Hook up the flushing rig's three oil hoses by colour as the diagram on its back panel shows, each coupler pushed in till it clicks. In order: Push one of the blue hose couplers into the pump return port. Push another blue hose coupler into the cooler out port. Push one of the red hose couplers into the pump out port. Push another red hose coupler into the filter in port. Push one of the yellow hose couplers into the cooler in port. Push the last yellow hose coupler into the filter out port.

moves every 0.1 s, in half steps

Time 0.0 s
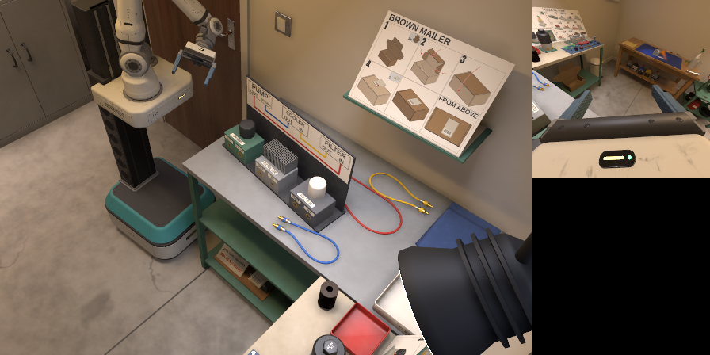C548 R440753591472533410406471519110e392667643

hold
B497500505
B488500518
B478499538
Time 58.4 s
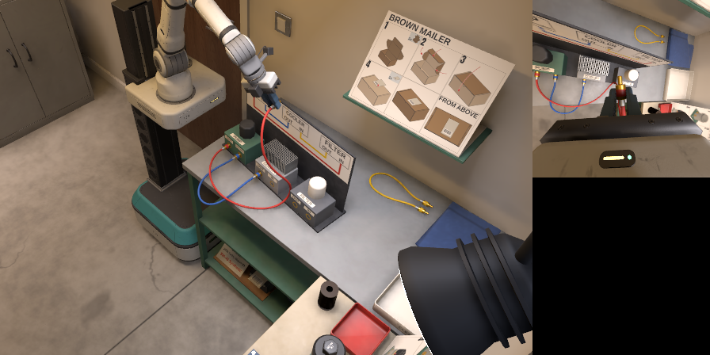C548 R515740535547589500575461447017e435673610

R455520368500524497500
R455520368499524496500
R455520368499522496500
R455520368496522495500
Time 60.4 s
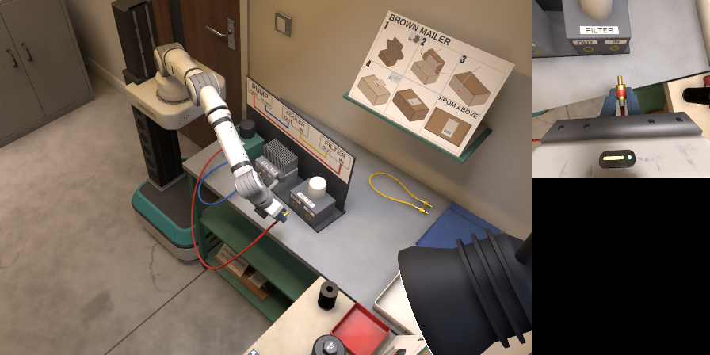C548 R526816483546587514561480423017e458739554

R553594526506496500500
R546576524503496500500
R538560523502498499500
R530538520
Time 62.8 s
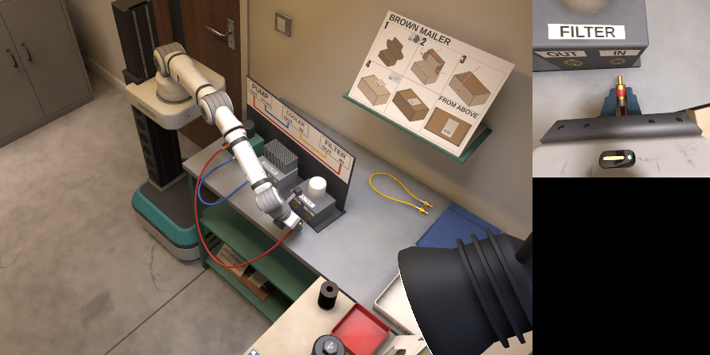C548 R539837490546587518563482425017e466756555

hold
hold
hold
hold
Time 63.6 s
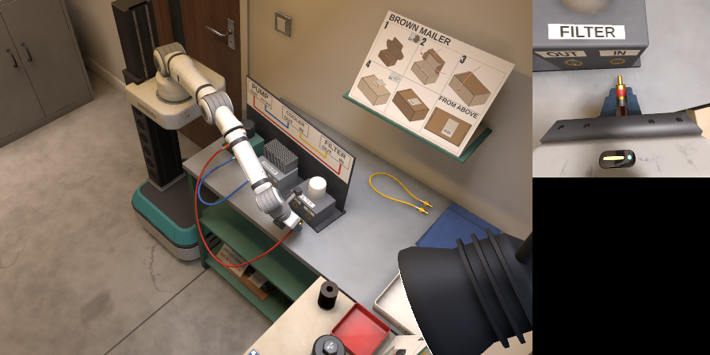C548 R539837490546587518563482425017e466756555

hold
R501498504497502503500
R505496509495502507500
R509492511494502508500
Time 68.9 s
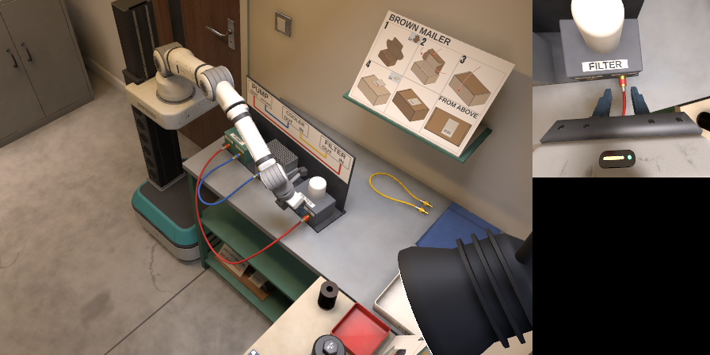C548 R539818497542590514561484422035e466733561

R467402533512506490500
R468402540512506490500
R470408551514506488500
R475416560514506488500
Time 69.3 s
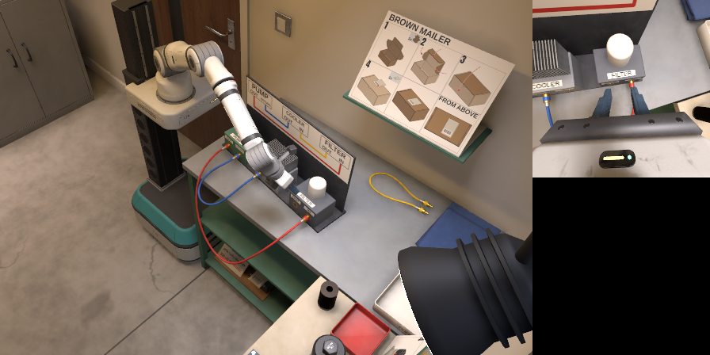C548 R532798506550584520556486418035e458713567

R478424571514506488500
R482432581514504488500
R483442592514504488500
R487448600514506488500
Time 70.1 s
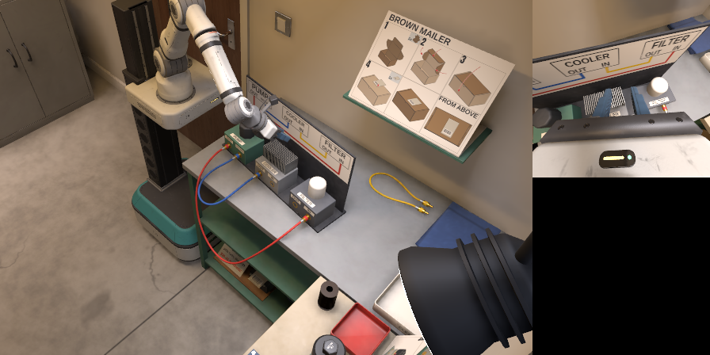C548 R525773544566569529546492412035e444683594

R488448601511506488500
R488448601512506487500
R487450600512504487500
R489450598512504487500
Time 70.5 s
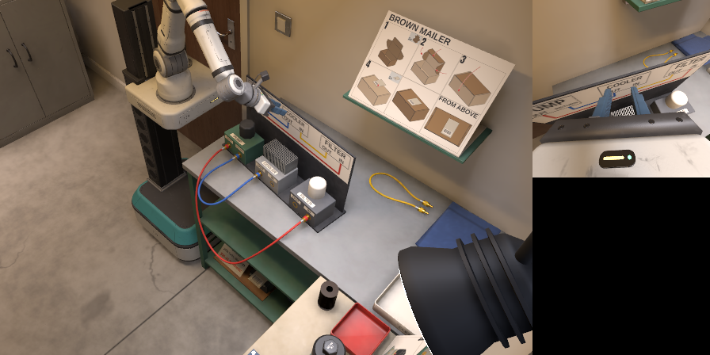C548 R523762566574560531541496409035e436674610

R489450598512506487500
R488452594510506487500
R490458579508504488500
R493468563508502491500
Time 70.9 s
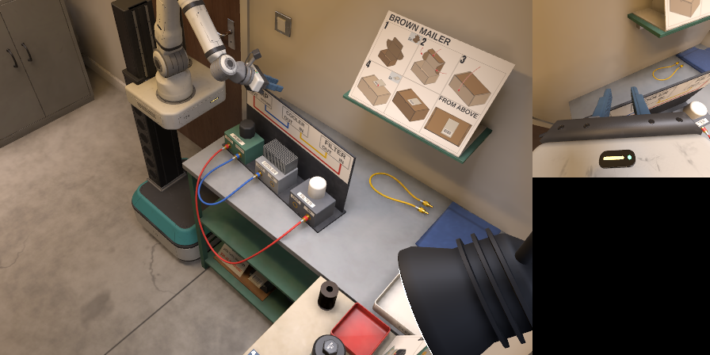C548 R520752585581550531537498407035e426668626

R496478542
R496486527503500497500
R497492513
R500498503502500499500
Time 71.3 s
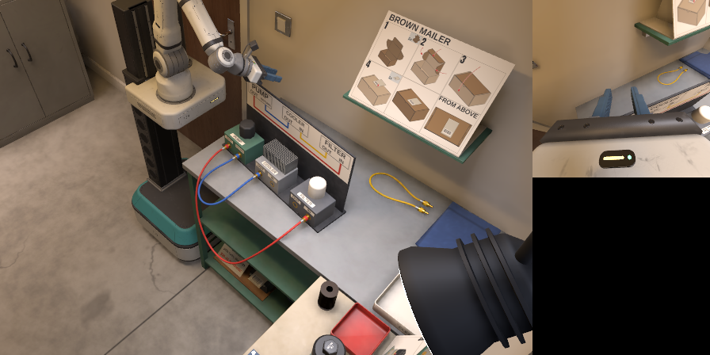C548 R519748592582547532536500407035e422667631

R500500500
hold
hold
B495500497
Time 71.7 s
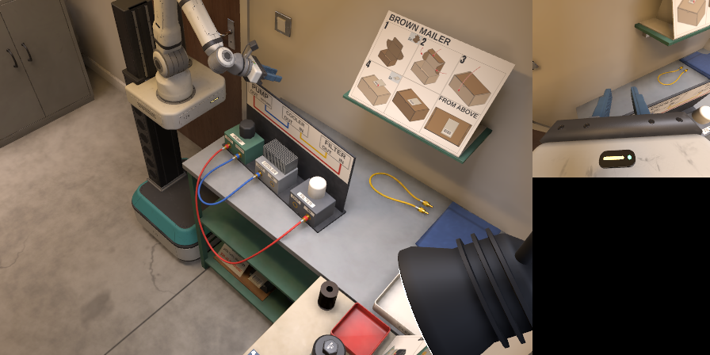C548 R519748592582547532536500407035e422667631

B486500492
B476500485
B468501478
B460501471
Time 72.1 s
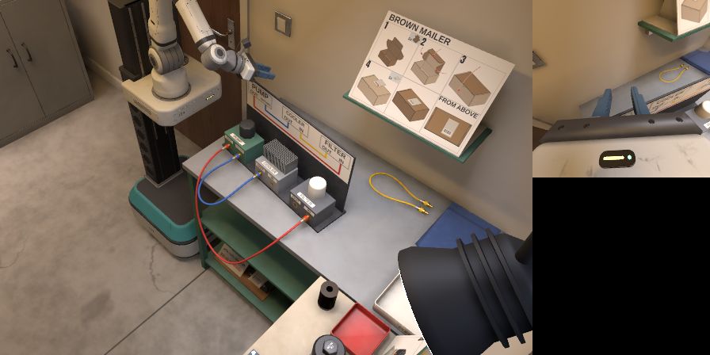C548 R512748596583547531535500406035e415667637

R499500498 B454501467
B451501463
B449501459
B449502457
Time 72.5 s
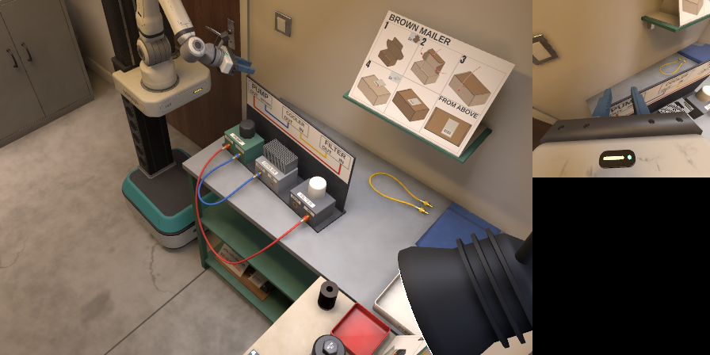C548 R494749604585547525529500404035e400667651

B451502457
B456502460
B464502465
B473503471
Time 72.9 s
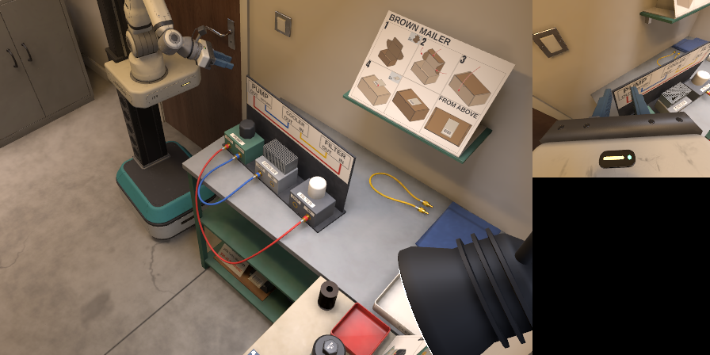C548 R475748610586547518521500402035e386667664

B482503480
B491504489
R503502500 B498504491
B502504487
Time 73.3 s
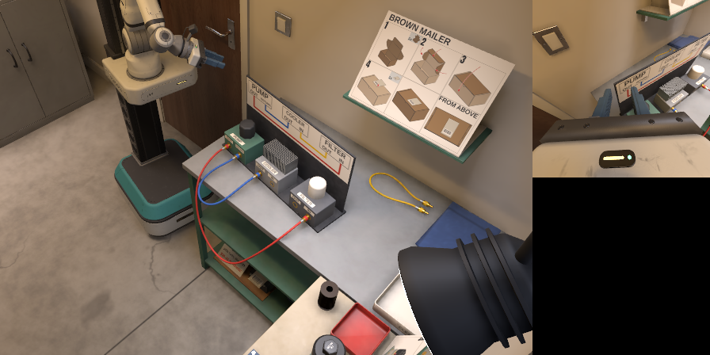C548 R469748610587547515517500402035e382667667

R503500497 B504504479
B505504469
B506504459
R499502498 B507504448
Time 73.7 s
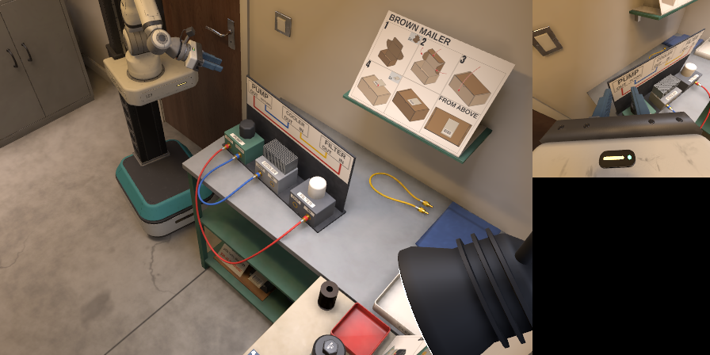C548 R467748604588547512513500401035e382667665

B508503437
R499500498 B509503427
B510502417
B511502408
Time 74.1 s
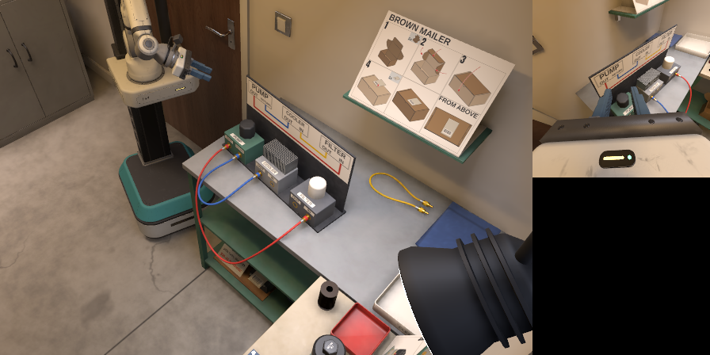C548 R458749589588547501501500400035e381667660

R499500498500502500500 B512501399
B512500390
B513499384
B514497379
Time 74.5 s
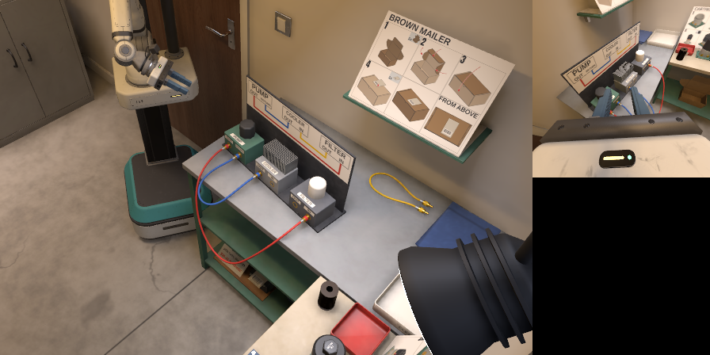C548 R439749569586547482480500402035e379667654

R497500500 B515496376
B515496374
B516494373
B517491377
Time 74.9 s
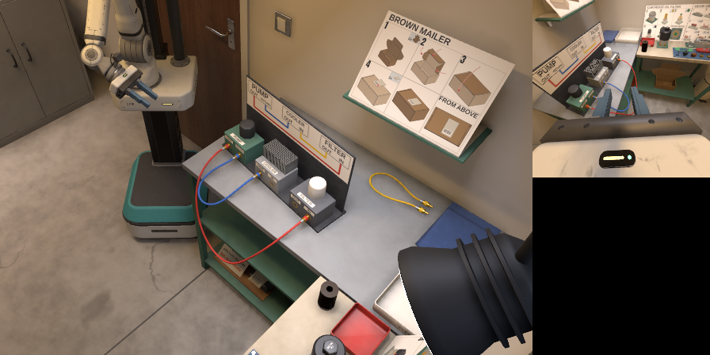C548 R411748550579547461456500410035e373667648

B517492380
B513495382
B515489390
B515485403
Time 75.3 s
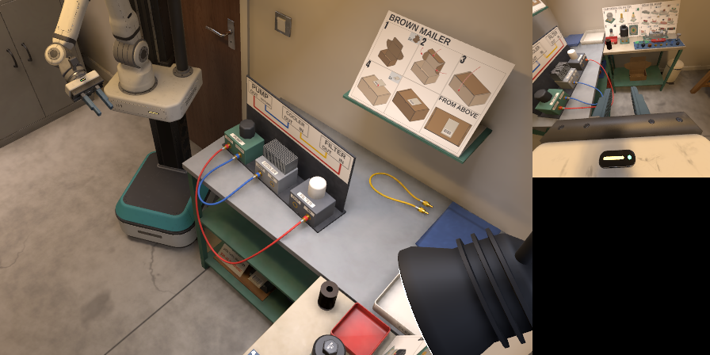C548 R373748538564547440432499427035e365667641

R486504493 B512490410
B510489412
R511496504 B513482431
B511484439
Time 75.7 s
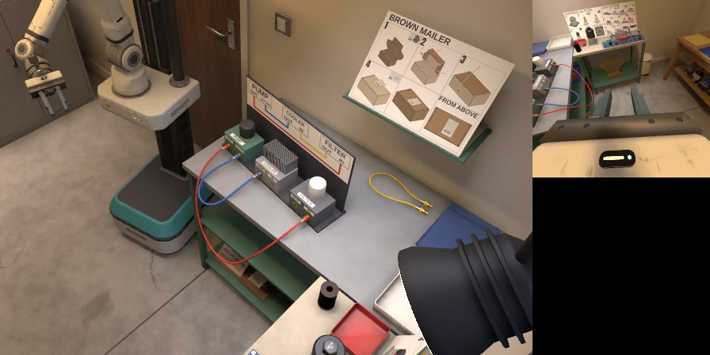C548 R338748535548547426416500446035e357667638

B507486442
R521494503 B508482452
B506480459
B503481460
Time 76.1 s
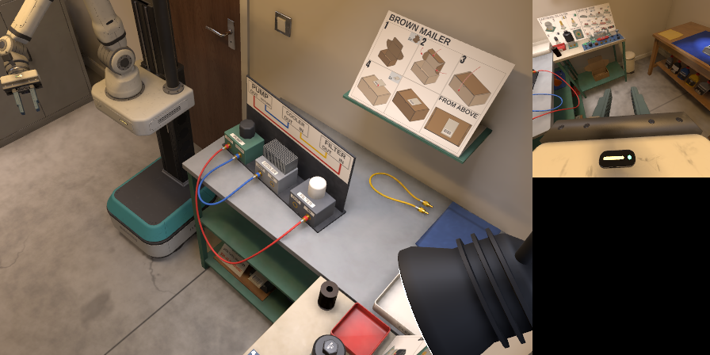C548 R316749537536547419408501460035e352667636

B502480462
B502478469
R493502501500498500500 B500478472
B499478478
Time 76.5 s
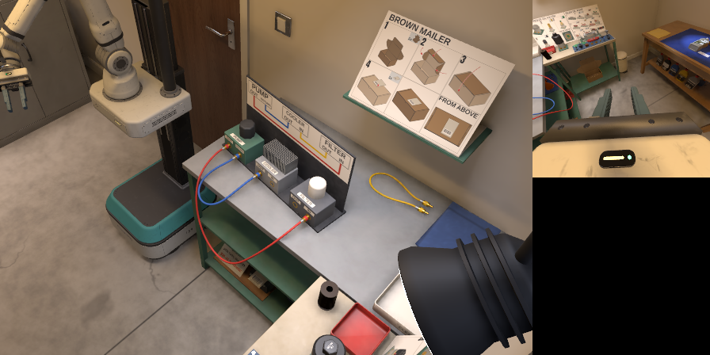C548 R307749539530547417406500466035e349667635

hold
B502477493
B506477501
R500500497 B511477515
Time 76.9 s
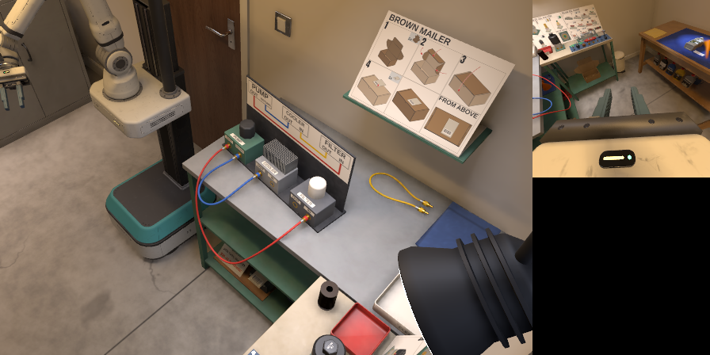C548 R304748541528547416405500469035e348667635

B515478532
R500500497 B519479548
R502500499 B524480565
B528481578
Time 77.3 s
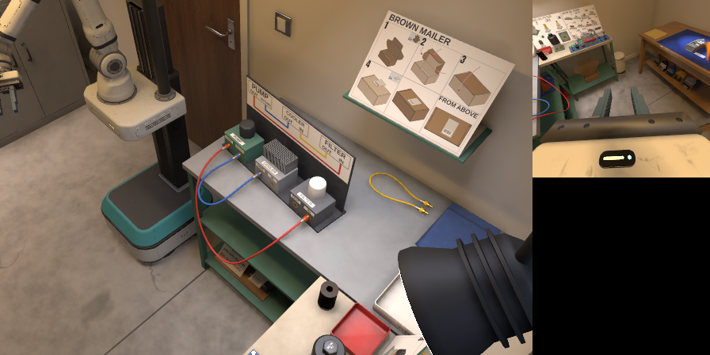C548 R302748533530547417406500466035e343667629

R500502497 B532482590
R502500499 B536484599
B539486607
B542488616
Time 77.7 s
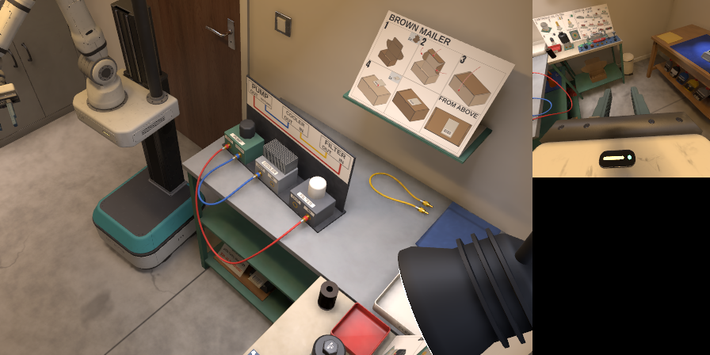C548 R309748515541547422411500454035e337667616

R501500502 B545491623
B548494630
R502502496 B549496636
B550498641
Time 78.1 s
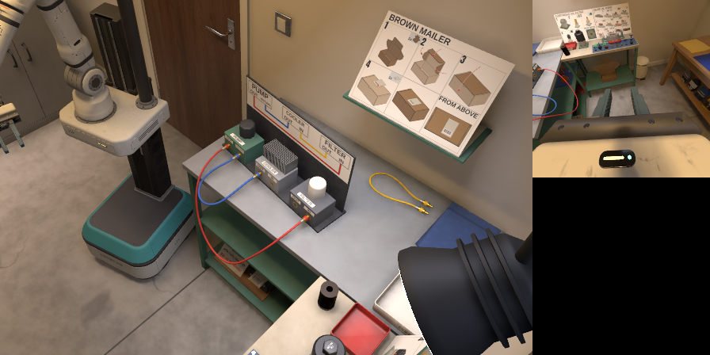C548 R324749492555547432422500437035e331667597

R501498504 B553504643
B555507641
B552504637
R492492515499498498500 B554510634
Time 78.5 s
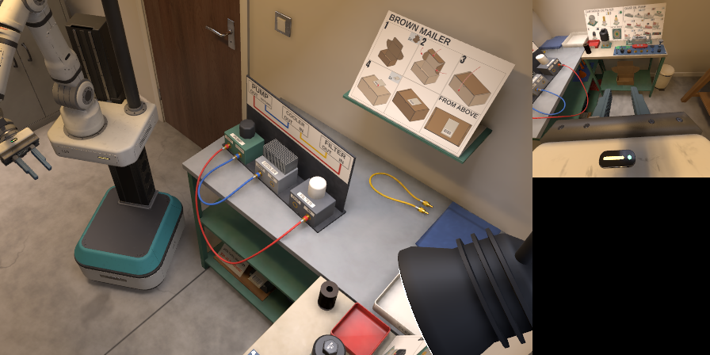C548 R350750471571548448440500420035e330667573

B557517618
R517510483501500502500 B553512605
B551511602
B556518584
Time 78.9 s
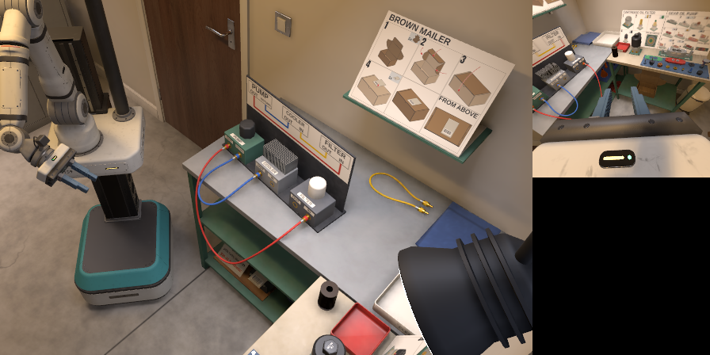C548 R389747461585546476473499404035e337667549

R520510486 B554518573
R510506494 B549510562
B547513560
B544517555
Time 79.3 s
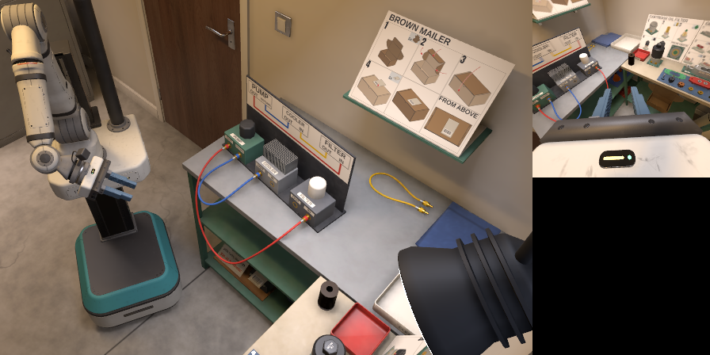C548 R420747453589546496495499400035e350667528

R520510493 B538515559
B536516559
B535520546
B531520543
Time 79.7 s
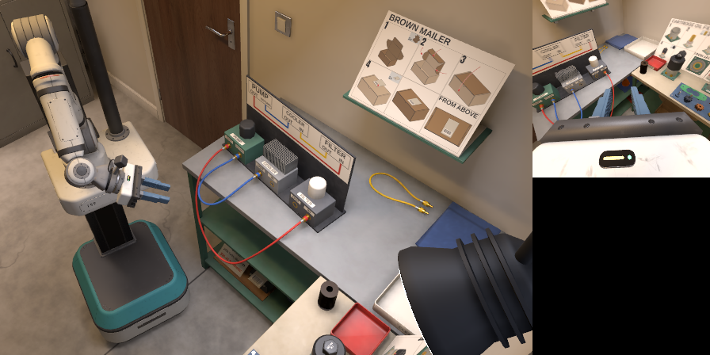C548 R445748452588547511513500401035e361667514

B526519540
B522521532
B517523523
B511522518
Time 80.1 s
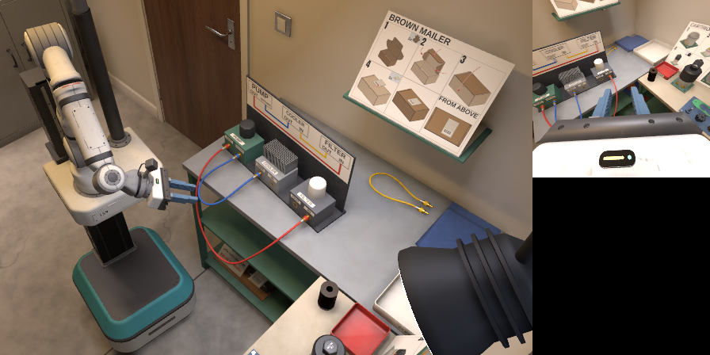C548 R462749454586547521524500403035e370667506

B508523511
R494498500500502500500 B503524500
hold
hold
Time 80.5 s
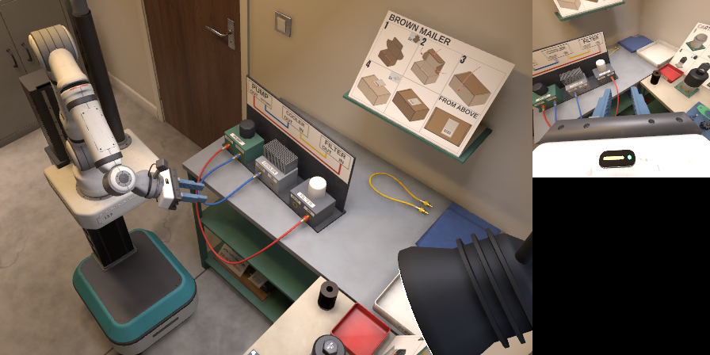C548 R465749455585547523527500404035e372667504

hold
hold
hold
hold
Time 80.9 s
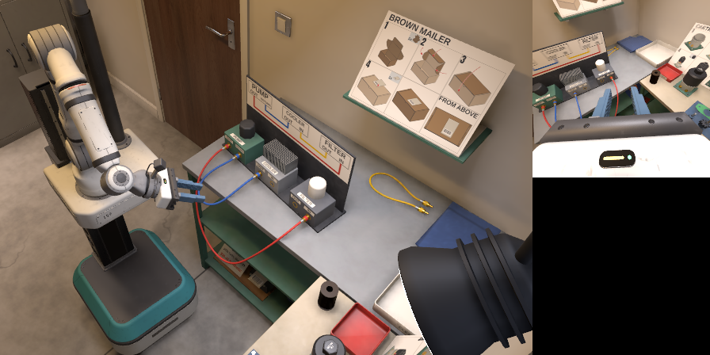C548 R464749455585547523526500403035e372667504

B500500500
B503500507
B506500523
B511501544
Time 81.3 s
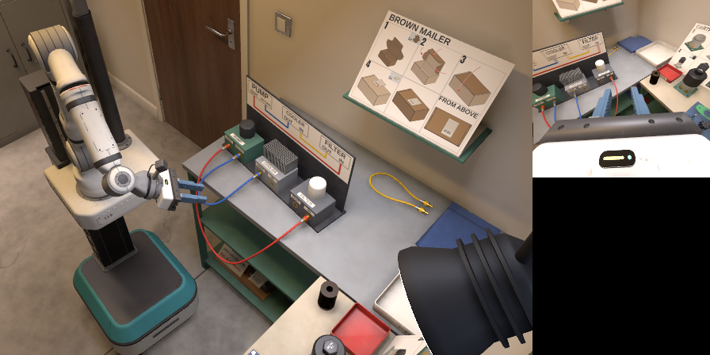C548 R466749455585547524527500404035e373667503

R501500504 B516501562
B520502574
B522502580
B521502577
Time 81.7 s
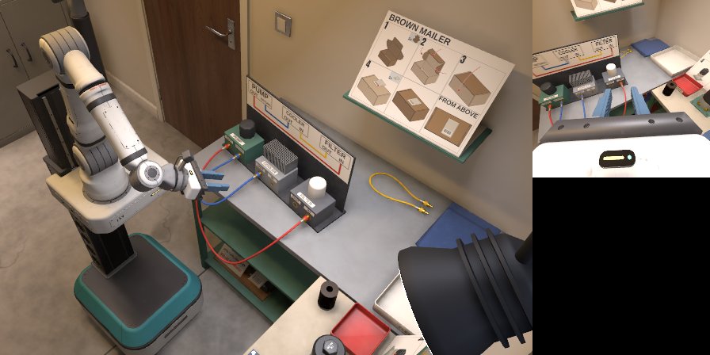C548 R479749466581547535540500408035e381667500

B518503568
B512503550
B505504528
B502505511
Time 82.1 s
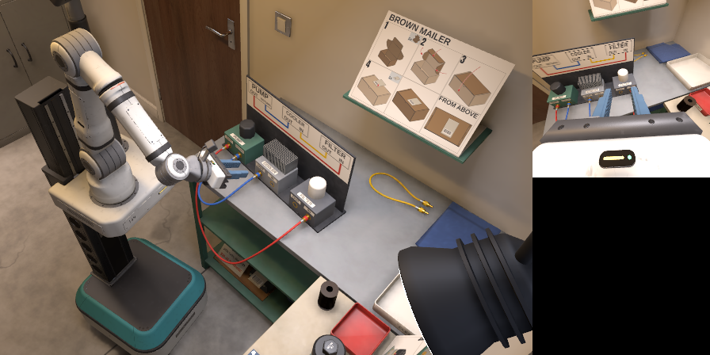C548 R491749479575547547553500415035e388667499

R496498498 B505506504
B510506500
B516506495
R502500499 B522505490
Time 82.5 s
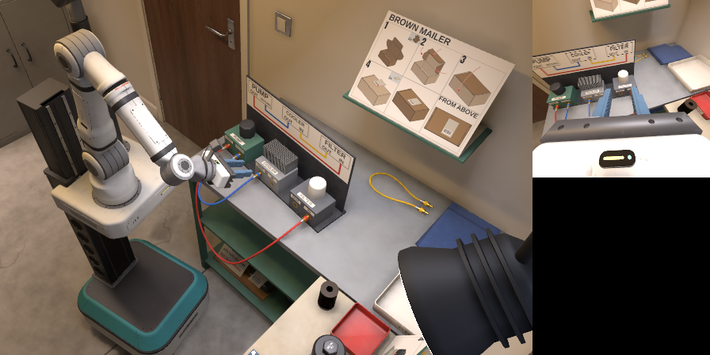C548 R495749479574547548555500416035e392667497

B527505485
B531504481
B536504477
B540503473
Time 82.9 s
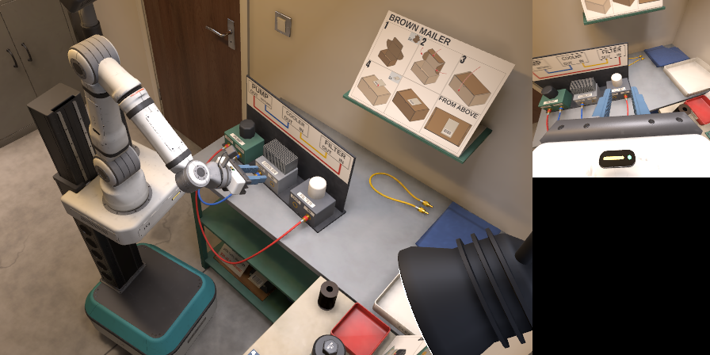C548 R506748472574547548555500416035e403667490

B543502469
B547501466
B550500466
B551499465
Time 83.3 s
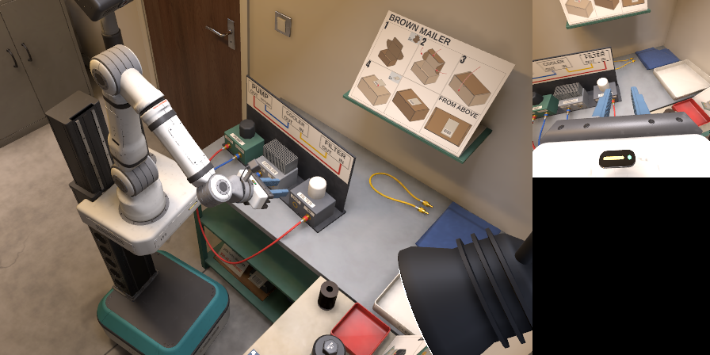C548 R522748459575547546553500415035e419667479

B552498466
R499500498 B554497468
B555497469
B554496472
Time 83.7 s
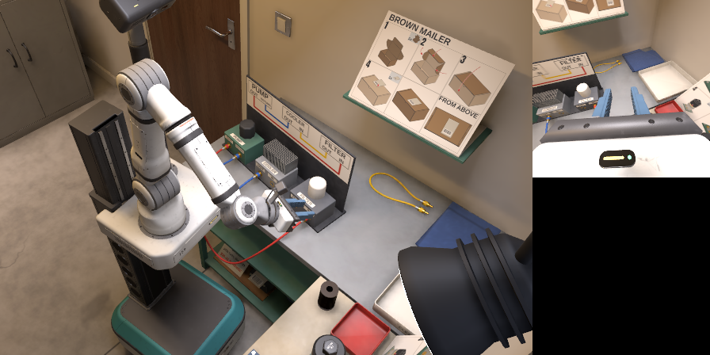C548 R539749440577547543548500413035e437667465

B554496473
B553495477
B552495480
R500500500 B549494483
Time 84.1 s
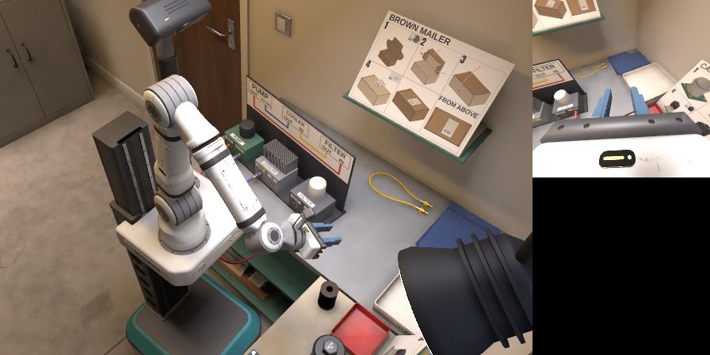C548 R555749419580547538543500410035e455667451

R500498503 B547494488
B544494495
B541494499
B537494501
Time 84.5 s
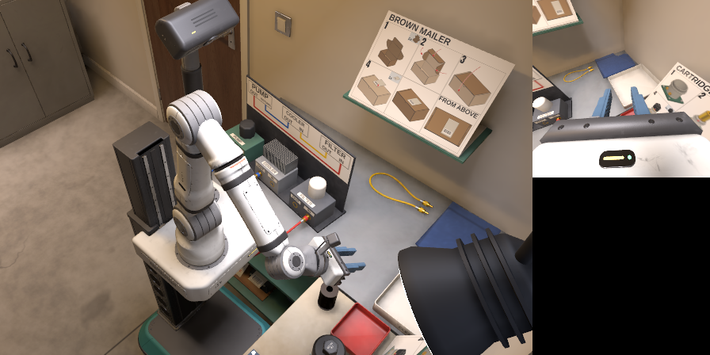C548 R567749401581547534539500408035e469667438

B533494504
R498500501 B528494506
B524494508
B519494509
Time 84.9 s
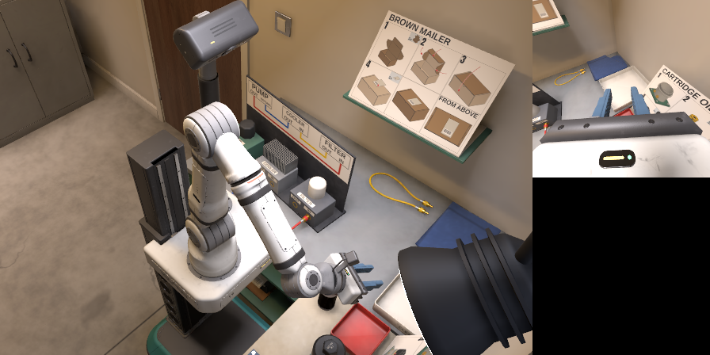C548 R575749391582547532537500407035e478667429

B514494510
B509494509
hold
hold
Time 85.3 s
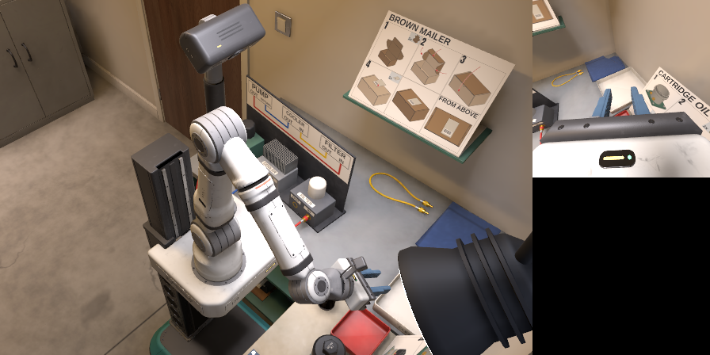C548 R579749388582547533537500407035e481667426

hold
hold
hold
hold
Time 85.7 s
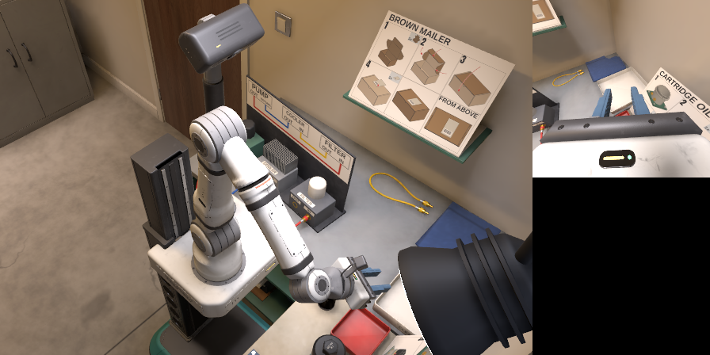C548 R579749389582547533538500407035e481667426

hold
R504506507501500502497 B500500500
R509512516503502503500
R516524531504504505500
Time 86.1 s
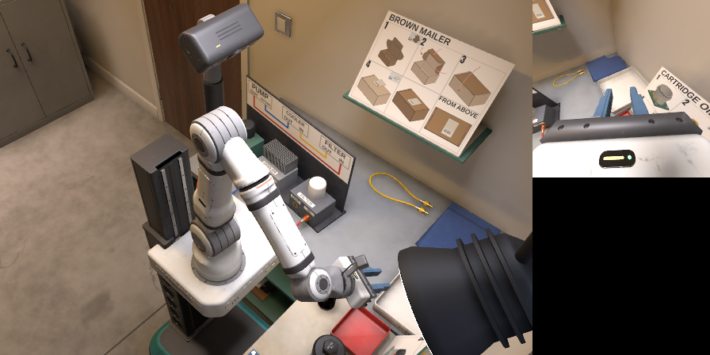C548 R579750390581548533537501407032e481667426

R521532547504506507500
R529544562506506510500
R532554572507506515500
R536560580506506516500
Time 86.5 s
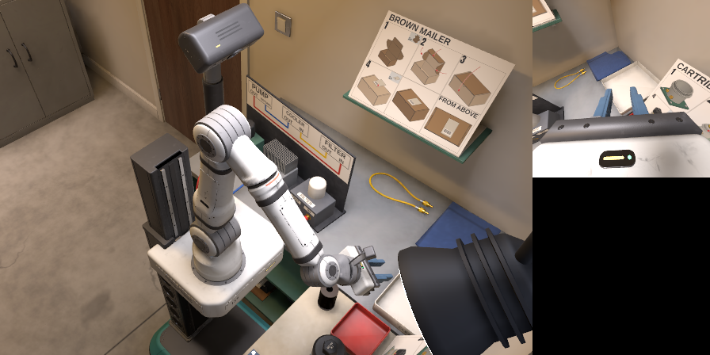C548 R585759403579552532533508406032e484667427

R537562581504508517500
R537564584504506517500
R538562583503506519500
R537564581501506520500
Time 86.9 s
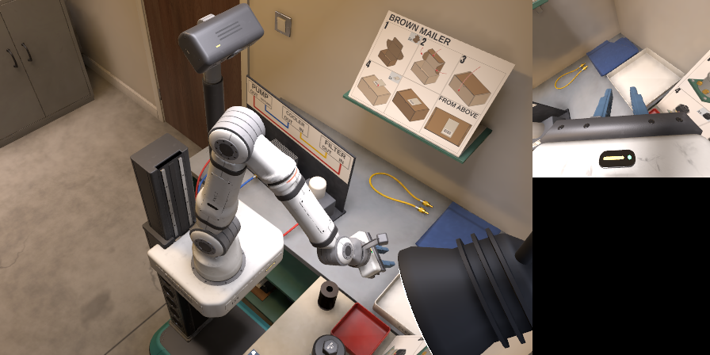C548 R592771419574560530527514405032e492669428

R537564581498506520500
R537562581497506518500
R537562581494506518500
R537562581493506516500
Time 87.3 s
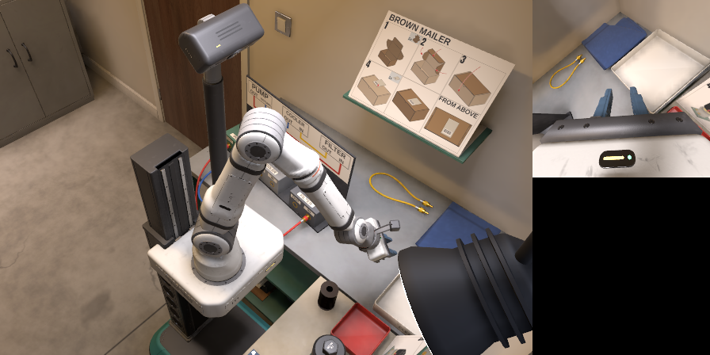C548 R601785436566571525520516403032e505672431

R537562581492508515500
R538562580493510516500
R537562578491510518500
R536556574490510516500
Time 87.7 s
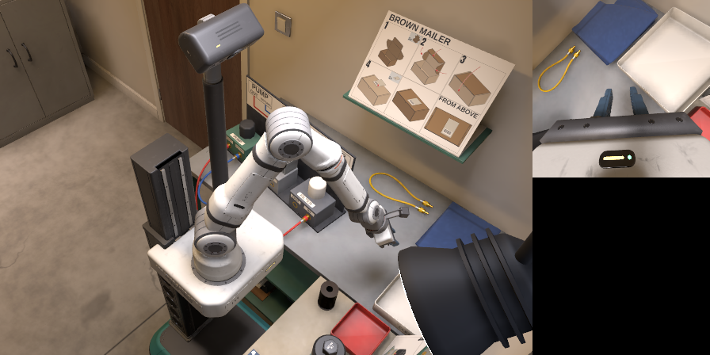C548 R610800456556581516511511401032e521679440

R535552573492510515500
R538546570492512509500
R542542569492514506500
R548538569494516505500
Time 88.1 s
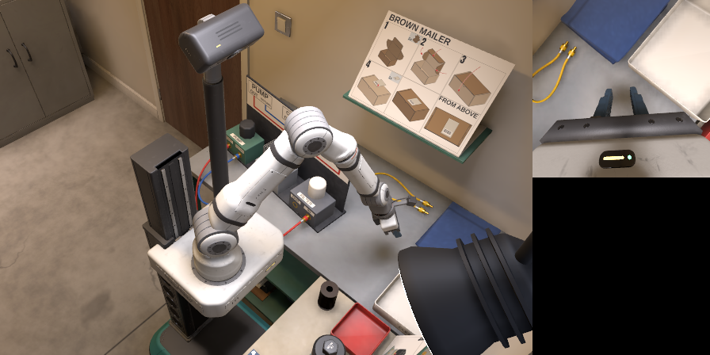C548 R618811471550586505501506400032e533688452

R556536573495518504500
R563534578497520503500
R565532581500522503500
R564530582501524504500
